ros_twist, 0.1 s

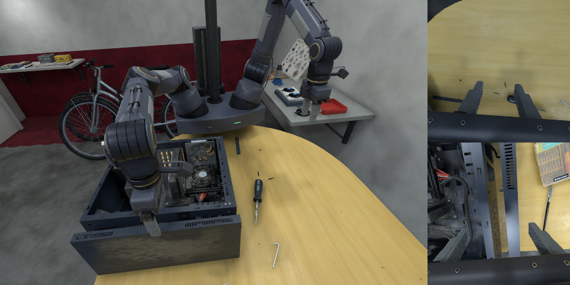R 665 -318 214, -6 1 -100, 99 -16 -6, 95. L 443 238 271, 0 0 -100, 98 -17 0, 50. Base. Camera 1000 -241 633, -80 17 -58, 24 97 -5

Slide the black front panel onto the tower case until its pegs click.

right_twist: {linear: {x: 0.000, y: 0.000, z: 0.000}, angular: {x: 0.00, y: 0.00, z: 0.00}}
right_gripper: {position: 0.095}
left_twist: {linear: {x: 0.000, y: 0.000, z: 0.000}, angular: {x: 0.00, y: 0.00, z: 0.00}}
left_gripper: {position: 0.050}
cmd_vel: {linear: {x: 0.000, y: 0.000}, angular: {z: 0.00}}
